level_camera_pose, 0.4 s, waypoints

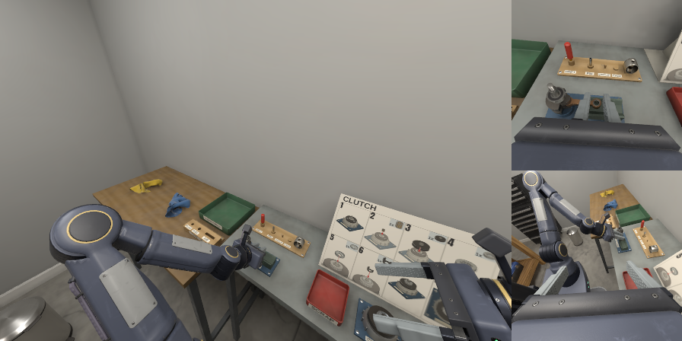R 225 328 168, -73 54 41, 58 17 80, 110. L 17 580 458, 47 58 67, 82 0 -57, 23. Base. Camera 1554, 0 46 89, 100 0 0
R556582292427554541558517580110 L504645364547558567582500443023 B500500500

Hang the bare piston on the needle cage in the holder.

R557582292427554541558517580110 L539642374527588538582500443056
